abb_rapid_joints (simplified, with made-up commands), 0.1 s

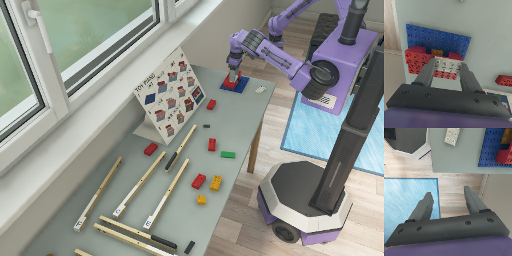R joints 140 39 32 121 -47 -66 138, 423 -199 853, 0 0 -100, 91 41 0, 70. L joints 109 -1 49 69 -34 -73 87, 548 -11 800, 1 0 -100, -22 98 0, 56. Torso joints 658. Base. Camera -163 1350 1763, 44 -60 -66, -81 -59 -1
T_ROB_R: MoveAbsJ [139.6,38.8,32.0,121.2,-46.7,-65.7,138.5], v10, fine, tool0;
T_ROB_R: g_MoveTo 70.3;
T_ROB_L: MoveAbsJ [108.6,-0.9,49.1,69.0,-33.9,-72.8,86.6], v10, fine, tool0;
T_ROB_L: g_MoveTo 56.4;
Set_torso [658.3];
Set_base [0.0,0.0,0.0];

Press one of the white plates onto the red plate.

T_ROB_R: MoveAbsJ [139.6,38.9,32.0,121.0,-46.4,-66.0,138.3], v20, fine, tool0;
T_ROB_L: MoveAbsJ [109.0,-0.9,49.0,69.4,-33.2,-73.0,86.7], v30, fine, tool0;
T_ROB_L: g_MoveTo 46.1;
Set_torso [657.2];
